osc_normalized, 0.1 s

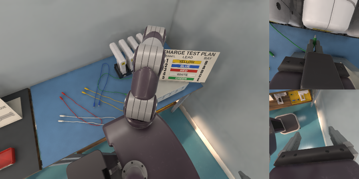R 303 -166 452, 32 29 -90, 95 -11 30, 94. L 322 581 109, 0 33 -94, 100 -1 0, 11. Base. Head 63 63. Camera -30 58 932, 21 40 -89, 89 -45 0

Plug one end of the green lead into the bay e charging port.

[0.000, -0.002, 0.000, 0.000, 0.000, 0.000, -1.00, 0.000, 0.000, 0.000, 0.000, 0.000, 0.000, 1.00, 0.027, 0.005, 0.000, 0.000, 0.000]
